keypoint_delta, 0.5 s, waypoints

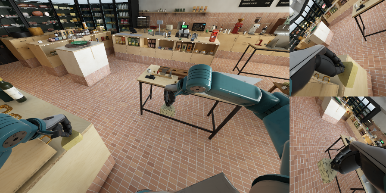R 122 349 356, 0 100 0, -28 0 96, 3, tips 16 36 124, 22 54 125, 4 55 125. L -349 406 222, 0 100 0, 27 0 -96, 3, tips 16 -37 125, 22 -55 125, 4 -56 125. Base. Camera 598, 0 65 76, 100 0 0

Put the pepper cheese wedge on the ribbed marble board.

R500500499499500505501500496t502513496i499492497m500496498 L501498500498501504500501495t502486495i498509497m500505497 B394589422
